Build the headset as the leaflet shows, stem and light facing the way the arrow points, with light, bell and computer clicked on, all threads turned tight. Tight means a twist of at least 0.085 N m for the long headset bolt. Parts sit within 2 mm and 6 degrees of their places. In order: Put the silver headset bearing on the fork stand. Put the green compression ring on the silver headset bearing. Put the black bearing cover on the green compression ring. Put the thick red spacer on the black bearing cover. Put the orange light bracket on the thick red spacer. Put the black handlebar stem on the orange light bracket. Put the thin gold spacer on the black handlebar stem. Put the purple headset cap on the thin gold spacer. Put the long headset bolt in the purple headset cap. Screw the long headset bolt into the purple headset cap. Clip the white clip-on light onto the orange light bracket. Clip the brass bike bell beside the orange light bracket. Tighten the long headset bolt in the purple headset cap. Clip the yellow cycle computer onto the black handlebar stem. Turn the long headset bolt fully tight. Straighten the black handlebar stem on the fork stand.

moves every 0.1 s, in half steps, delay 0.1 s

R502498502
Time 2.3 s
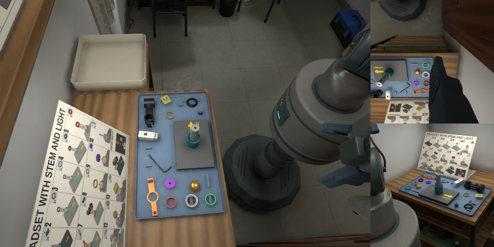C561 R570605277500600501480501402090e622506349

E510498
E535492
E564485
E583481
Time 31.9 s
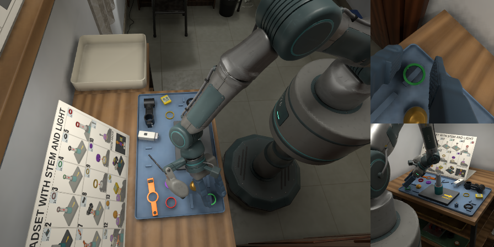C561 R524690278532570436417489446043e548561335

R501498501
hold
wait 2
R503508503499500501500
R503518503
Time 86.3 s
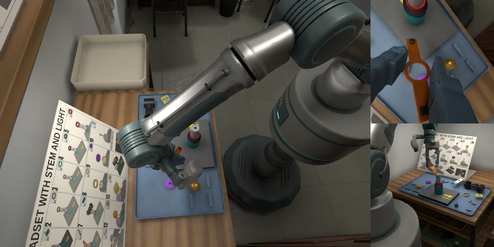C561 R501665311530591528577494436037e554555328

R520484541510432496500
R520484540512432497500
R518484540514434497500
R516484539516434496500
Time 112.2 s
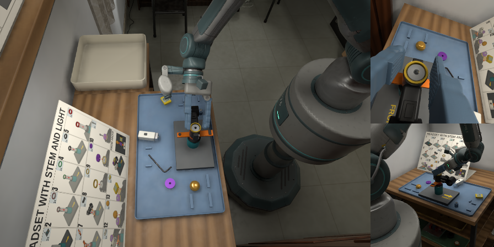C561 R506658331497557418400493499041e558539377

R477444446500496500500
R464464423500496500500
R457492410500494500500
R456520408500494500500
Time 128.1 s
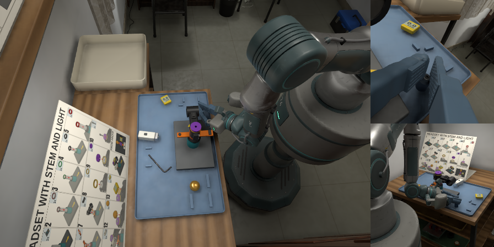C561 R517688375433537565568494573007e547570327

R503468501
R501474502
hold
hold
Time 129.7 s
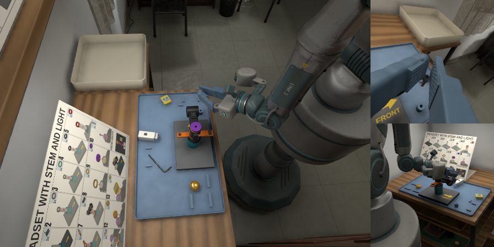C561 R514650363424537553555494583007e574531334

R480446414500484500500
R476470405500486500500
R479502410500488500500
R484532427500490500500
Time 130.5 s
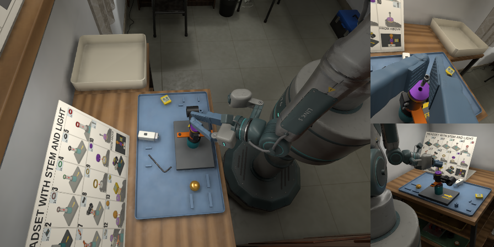C561 R507651338418537543544493590007e577534322

R504500502
hold
hold
R502502502
R504508502
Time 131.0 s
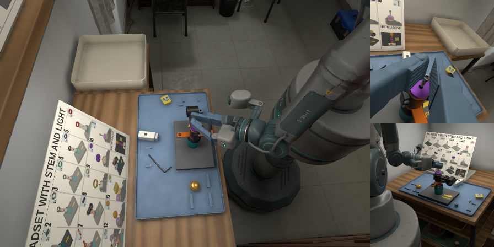C561 R508652338417537543544494590007e577535322

R504510502
R504506500
R502502502
hold
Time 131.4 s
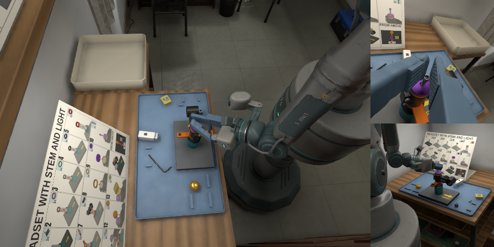C561 R508654338417537543544494590007e575536320

R502498502
hold
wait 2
R502500502
R502502502
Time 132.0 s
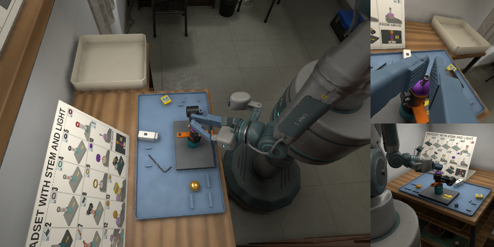C561 R508654338418537543544494590007e575536320

R502506502
R504508502
R504508502
R504510502
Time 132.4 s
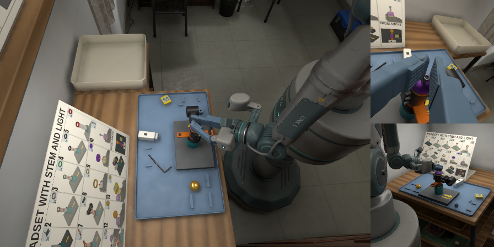C561 R508656338417537543544494590007e574538319

hold
hold
R502500502500506500500
R504500504500516500500
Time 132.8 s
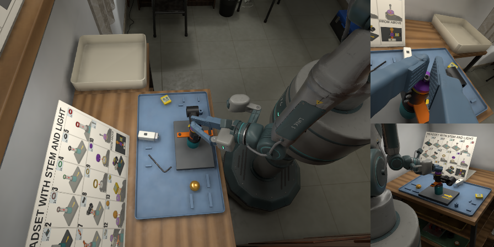C561 R508657338418536544545494589007e574539319

R506500504500528500500
R506500506500536500500
R509500505500540498500
R509500504500538498500
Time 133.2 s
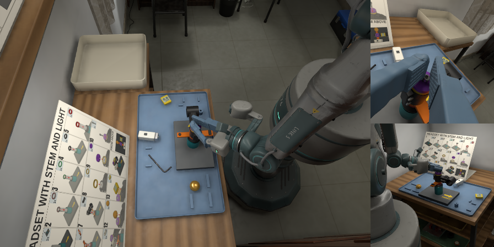C561 R509657339431536563565493576007e574541315

R509500504498532500500
R508500504498524501523
hold
R504500503500504500500
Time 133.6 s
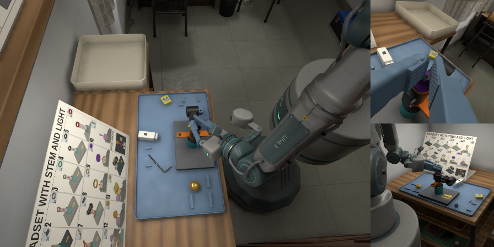C561 R509657339443537573577494563019e573544314

hold
hold
R502496504503500505500
R502496508508498512500
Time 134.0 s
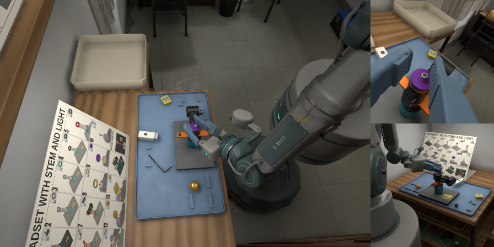C561 R510657340443535574578494563030e573544313

R497496513514498520500
R493494514520500526500
R492494510516500526500
R495494507514498518500
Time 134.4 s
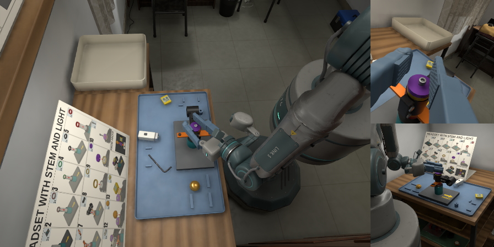C561 R508657342438515577578500563030e568553309

R497496503
R497496497
R505498486
R517498477
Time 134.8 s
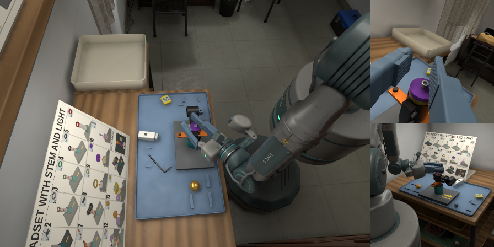C561 R508657341437512577577500563030e568556307

R525498471
R524498471
R519498482
R513498498
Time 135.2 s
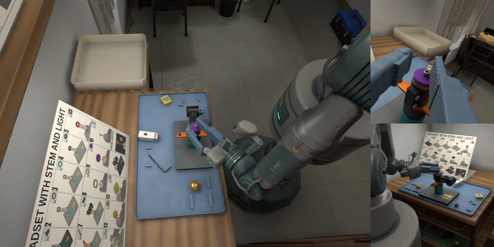C561 R512657336437512577577500564030e571556304

R500496514
R488496527
R480498533
R479498527
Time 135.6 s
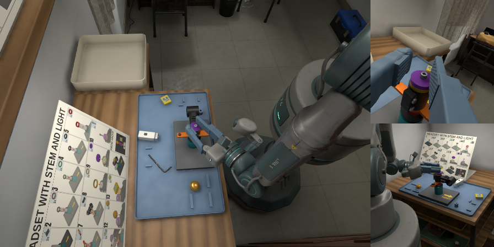C561 R509657340437512577577500564030e568556306

R485498513
R493498499
R508498486
R519496477
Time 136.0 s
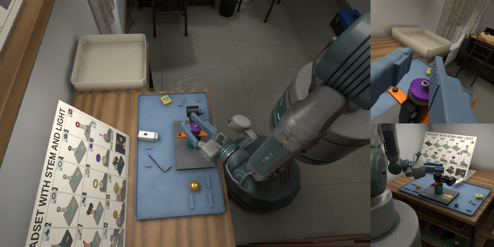C561 R508657341437512577577500563030e567556307

R523496470
R526498472
R521498484
R513498498
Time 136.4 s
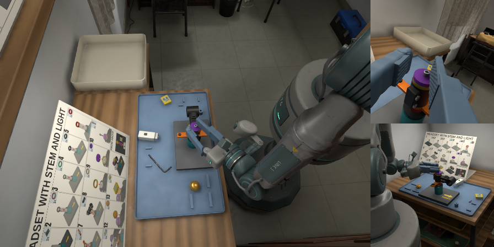C561 R512657336437512577577500564030e571556303

R498496517
R485496527
R481498532
R481498526
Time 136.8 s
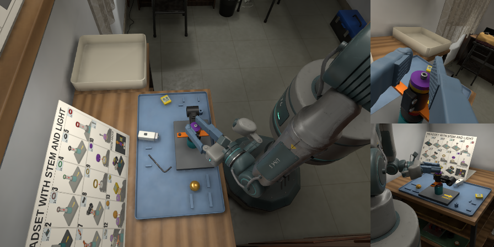C561 R509657340437512577577500564030e568556306

R486498514
R493496499
R507496487
R519496477
